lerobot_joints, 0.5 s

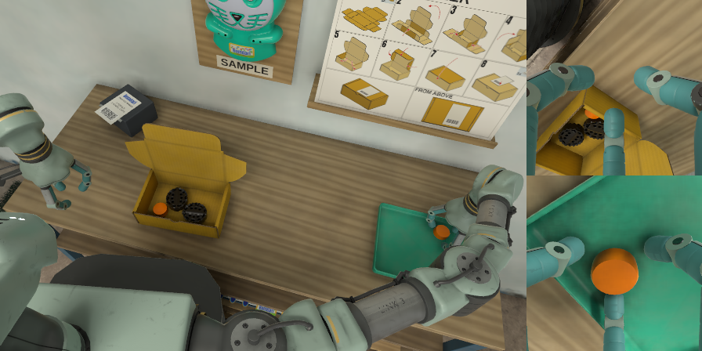R joints 71 70 -79 42 -118 96 12, 415 -709 19, 0 0 -100, -34 94 0, 54, tips 0 -35 146, 31 17 146, -30 17 147. L joints 106 51 -96 131 -112 106 109, 368 213 176, 0 0 -100, 44 90 0, 36, tips 0 26 147, 23 -13 147, -23 -13 147. Torso joints 345. Base. Camera -11 -214 884, 54 0 -84, 6 -100 4
{"right_j1.pos": 70.8, "right_j2.pos": 70.2, "right_j3.pos": -79.2, "right_j4.pos": 42.2, "right_j5.pos": -117.8, "right_j6.pos": 96.1, "right_j7.pos": 12.3, "right_grip.pos": 38, "right_thumb_x.pos": 0.0, "right_thumb_y.pos": -34.6, "right_thumb_z.pos": 146.4, "right_index_x.pos": 30.5, "right_index_y.pos": 17.1, "right_index_z.pos": 146.4, "right_middle_x.pos": -30.1, "right_middle_y.pos": 17.2, "right_middle_z.pos": 146.8, "left_j1.pos": 106.4, "left_j2.pos": 51.2, "left_j3.pos": -96.5, "left_j4.pos": 131.3, "left_j5.pos": -112.2, "left_j6.pos": 106.4, "left_j7.pos": 109.4, "left_grip.pos": 26, "left_thumb_x.pos": 0.0, "left_thumb_y.pos": 26.2, "left_thumb_z.pos": 146.7, "left_index_x.pos": 23.1, "left_index_y.pos": -12.9, "left_index_z.pos": 146.6, "left_middle_x.pos": -22.5, "left_middle_y.pos": -13.1, "left_middle_z.pos": 146.5, "t1.pos": 344.7, "forward.pos": 0.0, "left.pos": 0.0, "turn_left.pos": 0.0}

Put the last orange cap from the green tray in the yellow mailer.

{"right_j1.pos": 70.7, "right_j2.pos": 70.2, "right_j3.pos": -79.2, "right_j4.pos": 42.2, "right_j5.pos": -117.8, "right_j6.pos": 96.1, "right_j7.pos": 12.3, "right_grip.pos": 26, "right_thumb_x.pos": 0.0, "right_thumb_y.pos": -26.4, "right_thumb_z.pos": 146.3, "right_index_x.pos": 23.1, "right_index_y.pos": 13.4, "right_index_z.pos": 146.3, "right_middle_x.pos": -21.9, "right_middle_y.pos": 12.8, "right_middle_z.pos": 146.7, "left_j1.pos": 106.4, "left_j2.pos": 51.2, "left_j3.pos": -96.5, "left_j4.pos": 131.3, "left_j5.pos": -112.2, "left_j6.pos": 106.4, "left_j7.pos": 109.4, "left_grip.pos": 26, "left_thumb_x.pos": 0.0, "left_thumb_y.pos": 26.2, "left_thumb_z.pos": 146.7, "left_index_x.pos": 22.6, "left_index_y.pos": -13.4, "left_index_z.pos": 147.2, "left_middle_x.pos": -22.9, "left_middle_y.pos": -12.8, "left_middle_z.pos": 147.1, "t1.pos": 344.7, "forward.pos": 0.0, "left.pos": 0.0, "turn_left.pos": 0.0}
